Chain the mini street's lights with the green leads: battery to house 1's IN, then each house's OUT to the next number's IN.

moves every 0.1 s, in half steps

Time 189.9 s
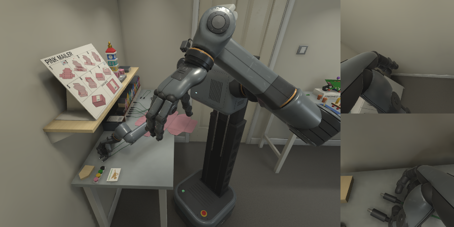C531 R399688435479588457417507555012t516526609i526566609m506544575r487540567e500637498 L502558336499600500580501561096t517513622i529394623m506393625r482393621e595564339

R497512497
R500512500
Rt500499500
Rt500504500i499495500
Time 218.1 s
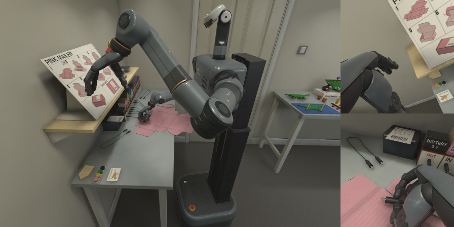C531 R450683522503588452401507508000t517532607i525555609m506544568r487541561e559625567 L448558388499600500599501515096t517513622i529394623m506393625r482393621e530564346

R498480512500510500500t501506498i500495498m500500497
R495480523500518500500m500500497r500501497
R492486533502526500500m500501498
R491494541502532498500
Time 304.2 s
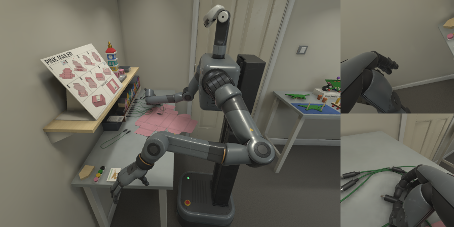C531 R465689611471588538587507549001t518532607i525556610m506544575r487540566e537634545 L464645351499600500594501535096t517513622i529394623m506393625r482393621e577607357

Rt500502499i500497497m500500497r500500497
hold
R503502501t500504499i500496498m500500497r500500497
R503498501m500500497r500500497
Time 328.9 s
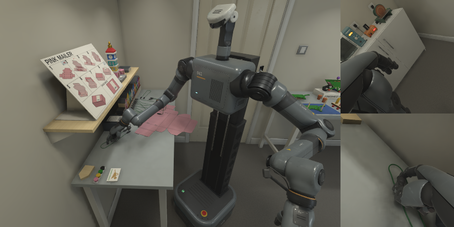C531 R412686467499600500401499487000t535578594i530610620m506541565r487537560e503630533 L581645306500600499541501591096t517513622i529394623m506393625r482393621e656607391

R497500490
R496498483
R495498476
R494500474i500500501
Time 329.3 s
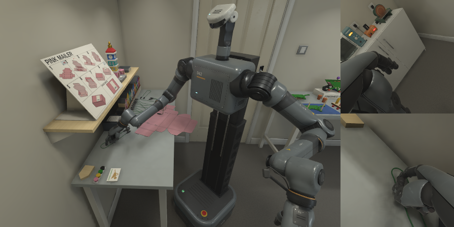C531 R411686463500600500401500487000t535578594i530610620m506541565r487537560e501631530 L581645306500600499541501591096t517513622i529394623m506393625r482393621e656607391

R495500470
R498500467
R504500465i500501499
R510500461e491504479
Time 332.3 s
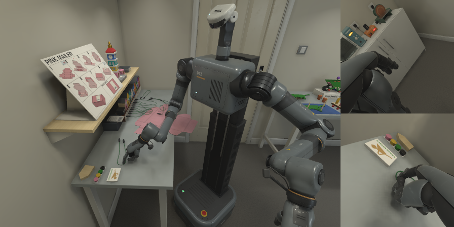C531 R451686425500600500401500487000t535578594i530611621m506541565r487537560e512640511 L581645306500600499541501591096t517513622i529394623m506393625r482393621e656607391

R548502478
R556502475500498500500
R558502474
R560502475e516504487
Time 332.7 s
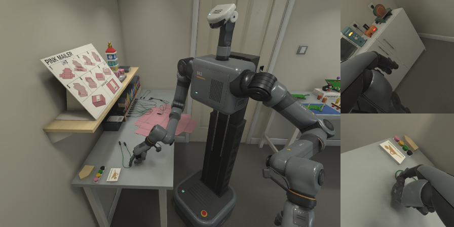C531 R462686420499600500401499487000t535578594i530611621m506541565r487537560e517641509 L581645306500600499541501591096t517513622i529394623m506393625r482393621e656607391

R560502475i500498500e513502488
R558502480e498500495
R559502488i500497501e496500500
R562500497i500498501e510502506
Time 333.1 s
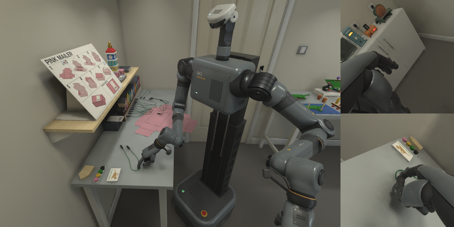C531 R474686416499600500401499487000t535578594i530610620m506541565r487537560e518642508 L581645305500600499541501591096t517513622i529394623m506393625r482393621e656607391

R563500504e525502508
R564500507e529502510
R563502509e528500511
R562502512
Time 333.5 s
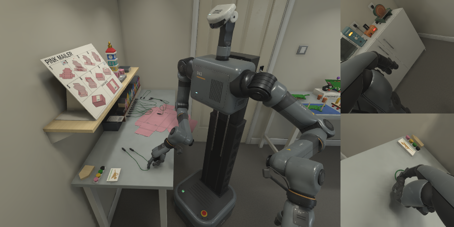C531 R488686417500600500401500487000t535578594i530610621m506541565r487537560e523642510 L581645306500600499541501591096t517513622i529394623m506393625r482393621e656607391

R557500519
R550500531
R541502543e535494540
R537502552
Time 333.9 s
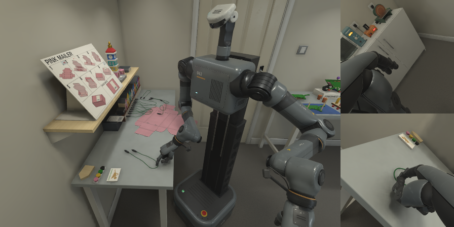C531 R499686423500600499401500487000t535578594i529609621m506541565r487537560e530641516 L581645305500600499541501591096t517513622i529394623m506393625r482393621e656607391

R534500555
R528500557
R524502557
R517502559i500501500
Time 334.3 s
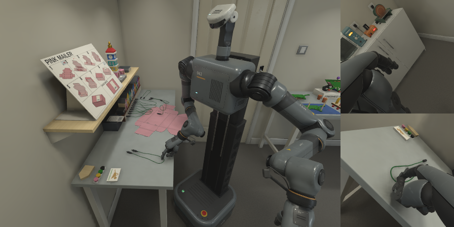C531 R506686435500600499401500487000t535578594i529609621m506541565r487537560e535637529 L581645306500600499541501591096t517513622i529394623m506393625r482393621e656607391

R511502563502500501500
R506500565
R504500564i500499500e495464560
R502500564e490460561
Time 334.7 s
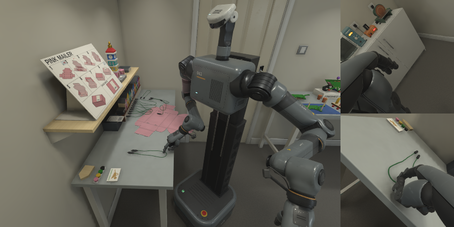C531 R507686447500600500401500487000t535578594i530610621m506541565r487537560e536631542 L581645306500600499541501591096t517513622i529394623m506393625r482393621e656607391

R501502565e493458560
R501502565500500500500
R499500565
R498500564
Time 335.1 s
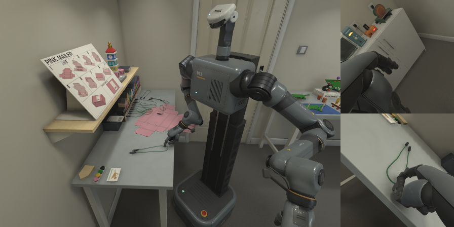C531 R508686462500600500401500486000t535578594i530610621m506541565r487537560e534621554 L581645306500600499541501591096t517513622i529394623m506393625r482393621e656607391

R495500565
R496500563
R496498557
R493492545
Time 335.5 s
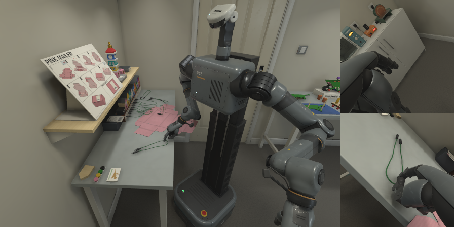C531 R507686475500600500401500487000t535578594i530610621m506541565r487537560e533609564 L581645306500600499541501591096t517513622i529394623m506393625r482393621e656607391

R490484529500502500500e483468519
R479476513500508500500
R465472501500516500500
R450468497502524501500
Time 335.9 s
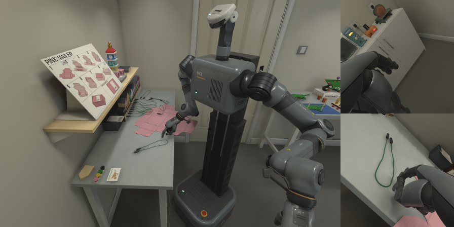C531 R503681479500600499400500493000t535578594i529610621m506541565r487537560e531605567 L581645306500600499541501591096t517513622i529394623m506393625r482393621e656607391

R441466497502528501500
R436466498500530500500
R436466498500532500500e499536476
R438468498502530501500e494540472
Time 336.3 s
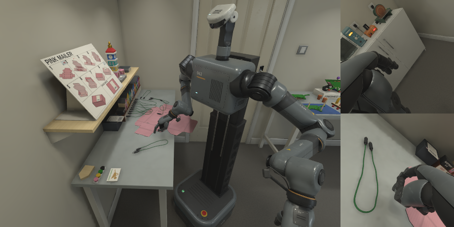C531 R490674479500600500401501514000t535578594i529610621m506541565r487537560e532611563 L581645306500600499541501591096t517513622i529394623m506393625r482393621e656607391

R442470498502528501500e493540469
R456476497500522500500
R471484497499514502500
R487494499
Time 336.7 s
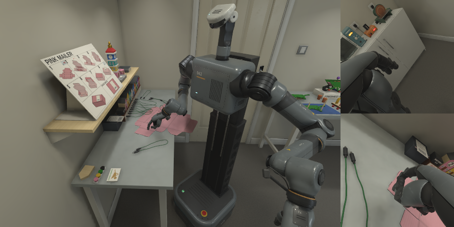C531 R480669478500600500405501530000t535578594i529610621m506541565r487537560e531617557 L581645305500600499541501591096t517513622i529394623m506393625r482393621e656607391

R497498501502502501500
hold
R500500500500500500500
hold
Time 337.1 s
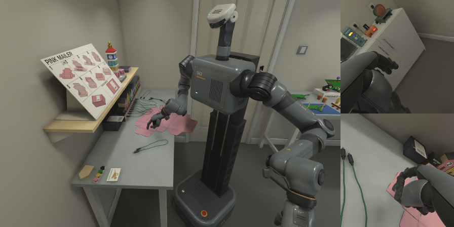C531 R479669478500600500405500531000t535578594i529610621m506541565r487537560e530618557 L581645306500600499541501591096t517513622i529394623m506393625r482393621e656607391

B495500507
B487500519
B477499534
L509498504 B469499546
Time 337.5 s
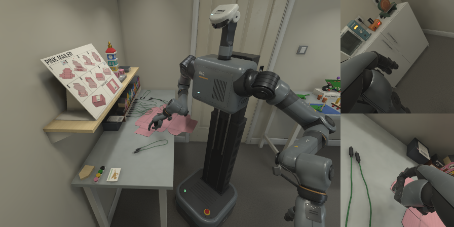C531 R484669476500600500403500524000t535578594i529610621m506541565r487537560e530618558 L596645310500600500535500594096t517513622i529394623m506393625r482393621e664607398

R505498503 B461498556
L504498505 B455497564
R500500500 L502498504 B450497571
B447496574
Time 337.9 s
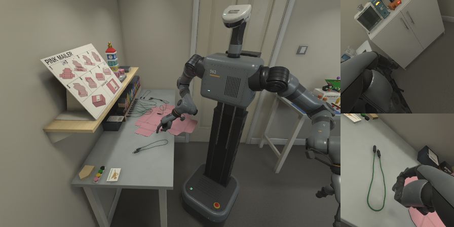C531 R499669471500600500400500505000t535578594i529610621m506541565r487537560e528618560 L642645331500600499516501599096t517513622i529394623m506393625r482393621e689607429

B445496576
B445496576
B448496572
B453497566
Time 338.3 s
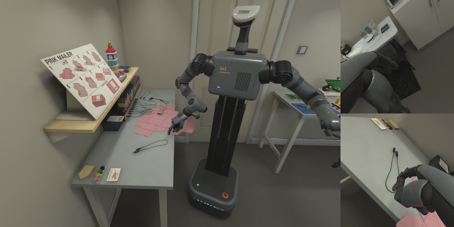C531 R515668470500600500401500485000t535578594i529610621m506541565r487537560e525618563 L684645362500600499496501600096t517513622i529394623m506393625r482393621e712607472

B458497557
B464498547
B473499537
R497500499 L498500497 B482499524
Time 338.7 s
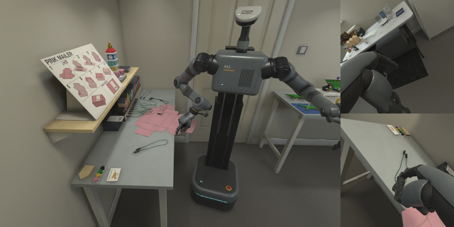C531 R527668472500600500405500470000t535578594i529610621m506541565r487537560e523618565 L710645390500600499481501598096t517513622i529394623m506393625r482393621e721607503

L496500493 B491499512
L495502491 B498499502
R498502497 L496502493 B501499493
B501499485
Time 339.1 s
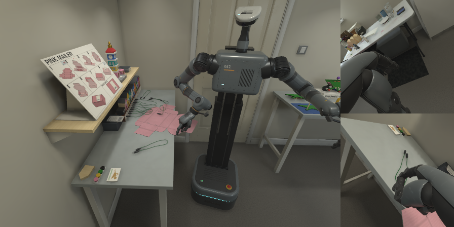C531 R527669473500600500405500470000t535578594i529610621m506541565r487537560e523618566 L711645392500600499480501598096t517513622i529394623m506393625r482393621e722607506

B500499478
R500500504 L499498503 B500499470
R499500503 B500499463
B500499456
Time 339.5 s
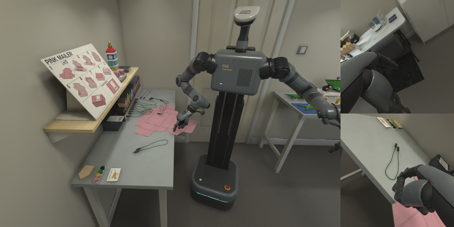C531 R523669482500600500402500479000t535578594i529610621m506541565r487537560e527618574 L698645383500600499490501599096t517513622i529394623m506393625r482393621e720607496

L498500497 B499499451
B499499446
R500500503 B500499440
L499500501 B500499434
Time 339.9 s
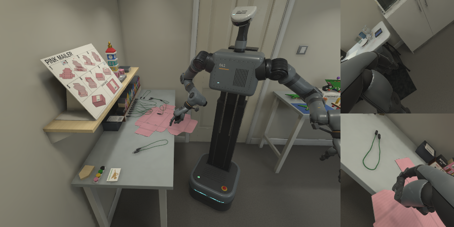C531 R518669497500600500400500495000t535578594i529610621m506541565r487537560e536618587 L673645371500600499506501600096t517513622i529394623m506393625r482393621e715607479

B500499430
B500499425
B500499423
B499499419
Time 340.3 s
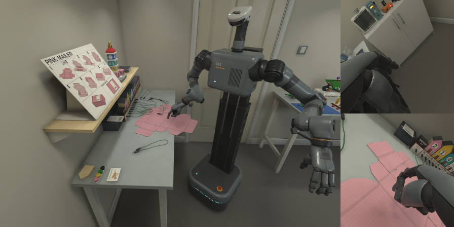C531 R514669518500600500402500518000t535578594i529610621m506541565r487537560e552618601 L638645360500600499528501596096t517513622i529394623m506393625r482393621e703607458

B499499417
B499499414
B499499414
L498500499 B499499414
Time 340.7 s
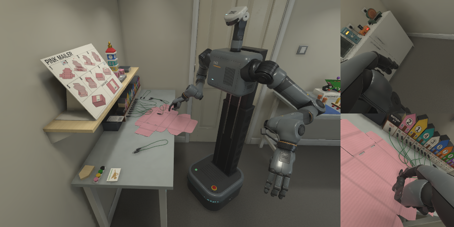C531 R517669543500600500409500542000t535578594i529610621m506541565r487537560e574618614 L597645359500600499551501586096t517513622i529394623m506393625r482393621e684607437

B499499414
B499499414
B499499417
B499499418
